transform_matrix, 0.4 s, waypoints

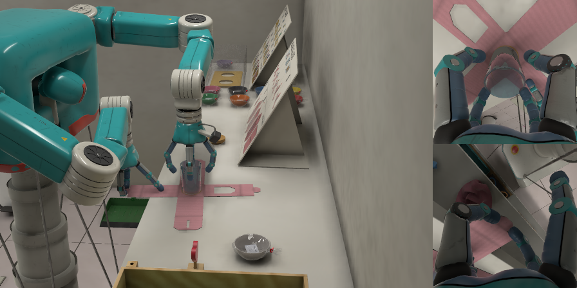R 260 -1 0, 2 1 -100, -24 97 0, 20, tips 0 -17 112, 76 0 122, 0 16 112, -88 0 115. L 420 38 63, 0 1 -100, 25 -97 0, 69, tips 0 41 123, 41 0 123, 0 -41 123, -41 0 123. Base. Camera 783 -1139 640, -23 89 -39, 97 24 -1
right matrix: -0.971 -0.239 0.023 0.260 -0.239 0.971 0.007 -0.001 -0.024 0.001 -1.000 0.000; gripper: 0.020; thumb: 0.000 -0.017 0.112; index: 0.076 0.000 0.122; middle: 0.000 0.016 0.112; ring: -0.088 0.000 0.115
left matrix: 0.969 0.246 0.001 0.420 0.246 -0.969 0.005 0.038 0.002 -0.005 -1.000 0.063; gripper: 0.069; thumb: 0.000 0.041 0.123; index: 0.041 0.000 0.123; middle: 0.000 -0.041 0.123; ring: -0.041 0.000 0.123
base: 0.000 0.000 0.000

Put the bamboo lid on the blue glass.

right matrix: -0.970 -0.242 0.004 0.259 -0.242 0.970 0.003 -0.002 -0.005 0.002 -1.000 -0.002; gripper: 0.006; thumb: 0.000 -0.004 0.102; middle: 0.000 -0.004 0.095; ring: -0.083 0.000 0.119
left matrix: 0.977 0.212 0.003 0.419 0.212 -0.977 0.009 0.055 0.005 -0.008 -1.000 0.120; gripper: 0.082; thumb: 0.000 0.047 0.123; index: 0.047 0.000 0.123; middle: 0.000 -0.048 0.123; ring: -0.048 0.000 0.123
